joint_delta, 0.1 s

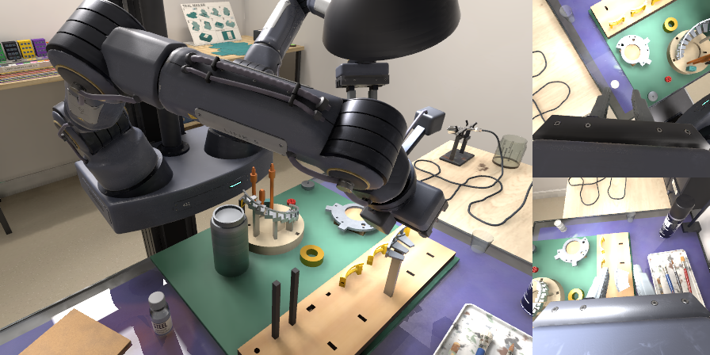R joints -6 59 19 53 5 64 -78, 624 54 180, 0 67 -74, 100 0 0, 40. L joints -68 -34 -64 122 -43 59 -17, 360 302 199, 35 -24 -91, -57 -82 0, 35. Torso joints 445. Base. Camera 795 -361 488, -66 56 -51, 65 76 0

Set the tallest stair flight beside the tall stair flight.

R503502500509500490495500 B500500500
